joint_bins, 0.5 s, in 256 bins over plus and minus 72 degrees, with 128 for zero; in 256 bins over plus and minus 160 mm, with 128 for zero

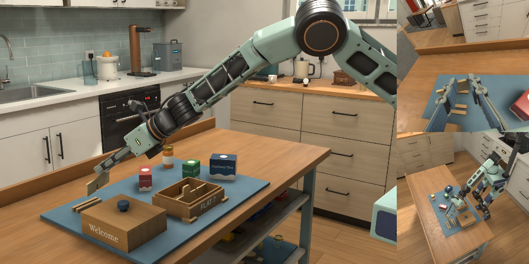R joints -55 50 -31 86 -56 -9 -100, 698 416 121, 72 35 -60, 43 -90 0, 27. Torso joints 365. Base. Camera -183 973 497, 67 -69 -27, -72 -70 -1

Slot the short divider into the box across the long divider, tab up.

138 122 118 145 121 74 102 35 128 128 128 128
